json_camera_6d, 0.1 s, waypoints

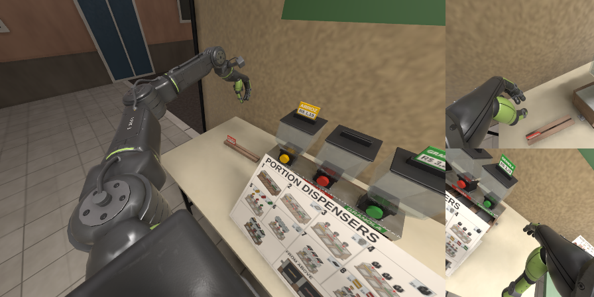R 429 269 130, -1 73 68, 73 -47 51, 96, tips 15 -26 115, 21 120 115, 4 120 116, -13 121 113, -28 116 93. L 97 -228 684, 23 77 60, -69 56 -46, 15, tips 15 -32 125, 24 -61 125, 6 -62 125, -9 -40 66, -22 -39 59. Base. Head 47 43. Camera 613, 0 -73 -68
{"right": {"position": [0.429, 0.269, 0.130], "rotation": [-0.688, -0.499, 0.527, 0.725, -0.467, 0.505], "gripper": 0.096, "thumb": [0.015, -0.026, 0.115], "index": [0.021, 0.120, 0.115], "middle": [0.004, 0.120, 0.116], "ring": [-0.013, 0.121, 0.113], "little": [-0.028, 0.116, 0.093]}, "left": {"position": [0.097, -0.228, 0.684], "rotation": [0.687, 0.305, -0.660, -0.690, 0.561, -0.458], "gripper": 0.015, "thumb": [0.015, -0.032, 0.125], "index": [0.024, -0.061, 0.125], "middle": [0.006, -0.062, 0.125], "ring": [-0.009, -0.040, 0.066], "little": [-0.022, -0.039, 0.059]}, "base": [0.000, 0.000, 0.000], "head": [0.818, 0.751]}

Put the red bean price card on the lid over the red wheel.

{"right": {"position": [0.429, 0.269, 0.129], "rotation": [-0.689, -0.498, 0.527, 0.725, -0.468, 0.505], "gripper": 0.096, "thumb": [0.015, -0.026, 0.115], "index": [0.021, 0.121, 0.115], "middle": [0.004, 0.120, 0.116], "ring": [-0.013, 0.121, 0.113], "little": [-0.029, 0.118, 0.091]}, "left": {"position": [0.061, -0.180, 0.758], "rotation": [0.666, 0.346, -0.661, -0.709, 0.568, -0.418], "gripper": 0.014, "thumb": [0.015, -0.032, 0.125], "index": [0.024, -0.061, 0.125], "middle": [0.006, -0.062, 0.125], "ring": [-0.009, -0.040, 0.066], "little": [-0.022, -0.039, 0.059]}, "base": [0.000, 0.000, -0.001], "head": [0.805, 0.751]}
